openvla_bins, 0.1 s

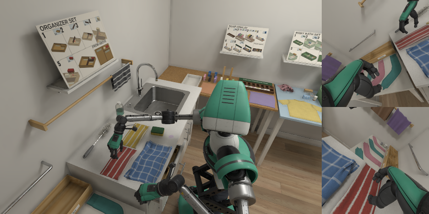R -267 295 1186, 0 80 59, -37 55 -75, 44, tips 15 17 124, 24 76 125, 6 77 125, -10 40 66, -21 39 60. L -73 429 886, -18 78 60, 98 21 1, 23, tips 15 -28 124, 24 -66 126, 6 -66 125, -10 -40 66, -21 -39 60. Base. Camera 1164, 1 -81 -59

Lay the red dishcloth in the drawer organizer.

127 134 132 128 128 128 118 128 128 128 128 128 128 128 128 128 128 128 128 128 128 128 128 128 128 128 128 128 62 128 128 128 128 128 128 128 128 128 128 128 128 128 128 128 128 128 128
